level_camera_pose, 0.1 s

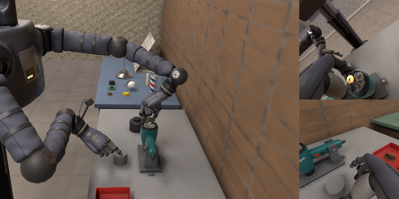R -115 649 1015, 45 77 46, 71 0 -70, 57, tips 15 -3 125, 15 96 125, 6 44 75, -10 40 66, -22 39 59. L 34 566 1129, 1 100 -1, 99 -1 14, 11, tips 16 -34 123, 23 -62 125, 6 -59 124, -10 -43 56, -22 -42 51. Camera 735, 2 39 92, 100 -5 0
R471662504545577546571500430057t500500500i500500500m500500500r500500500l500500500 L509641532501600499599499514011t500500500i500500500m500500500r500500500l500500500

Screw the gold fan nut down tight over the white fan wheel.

Rm500500499r500500499 L508641532500600500597500474000t502470486i498515495m499511494r499500500
